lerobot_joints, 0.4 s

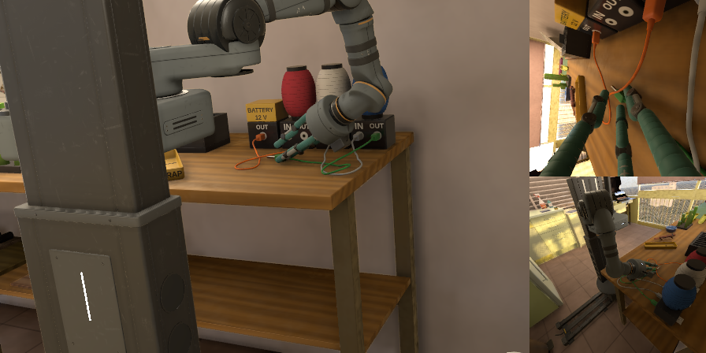R joints 64 -44 72 95 -84 -74 -115, 530 -21 804, 19 85 -50, 79 -43 -44, 33. Torso joints 741. Base. Camera -816 -718 1127, 85 48 -24, 47 -88 -10
{"j1.pos": 64.3, "j2.pos": -43.9, "j3.pos": 72.5, "j4.pos": 94.9, "j5.pos": -84.2, "j6.pos": -73.6, "j7.pos": -115.2, "grip.pos": 26, "t1.pos": 740.8, "forward.pos": 0.0, "left.pos": 0.0, "turn_left.pos": 0.0}

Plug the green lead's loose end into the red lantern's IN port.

{"j1.pos": 64.2, "j2.pos": -43.9, "j3.pos": 72.7, "j4.pos": 94.8, "j5.pos": -84.2, "j6.pos": -73.7, "j7.pos": -115.1, "grip.pos": 0, "t1.pos": 740.7, "forward.pos": 0.0, "left.pos": 0.2, "turn_left.pos": 0.0}
